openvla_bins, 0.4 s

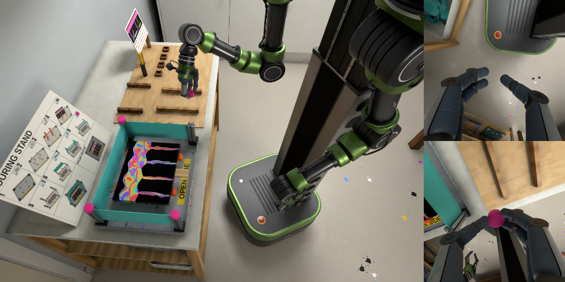R -89 -197 1075, 4 53 85, 34 -81 48, 19, tips 0 -17 144, 12 19 146, -12 19 146. L 309 276 1112, -2 59 81, 93 -29 23, 20, tips 0 19 145, 12 -18 146, -12 -18 146. Base. Camera 1748, -2 -58 -82

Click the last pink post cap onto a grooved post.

130 181 83 127 107 99 8 128 128 128 128 128 128 128 128 128 128 128 128 128 128 128 40 128 128 128 128 128 128 128 128 128 128 128 128
